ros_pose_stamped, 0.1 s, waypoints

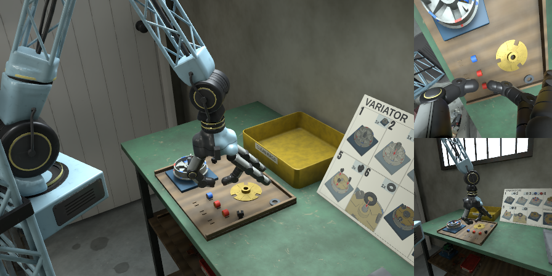R 407 -284 83, 4 3 -100, 69 -72 1, 16, tips 0 -21 158, 30 124 157, 0 18 160, -30 124 157. Camera -338 -911 759, 66 58 -48, 62 -78 -9
pose: {position: {x: 0.4070, y: -0.2839, z: 0.0827}, orientation: {x: -0.927, y: -0.374, z: -0.022, w: 0.006}}
gripper: {position: 0.0157}
thumb: {thumb_x: 0.0000, thumb_y: -0.0205, thumb_z: 0.1578}
index: {index_x: 0.0303, index_y: 0.1243, index_z: 0.1572}
middle: {middle_x: 0.0000, middle_y: 0.0185, middle_z: 0.1604}
ring: {ring_x: -0.0303, ring_y: 0.1244, ring_z: 0.1573}

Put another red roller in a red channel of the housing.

pose: {position: {x: 0.3932, y: -0.3088, z: 0.0734}, orientation: {x: -0.869, y: -0.494, z: -0.006, w: 0.006}}
gripper: {position: 0.0155}
thumb: {thumb_x: 0.0000, thumb_y: -0.0200, thumb_z: 0.1580}
index: {index_x: 0.0303, index_y: 0.1239, index_z: 0.1576}
middle: {middle_x: 0.0000, middle_y: 0.0177, middle_z: 0.1606}
ring: {ring_x: -0.0303, ring_y: 0.1239, ring_z: 0.1578}
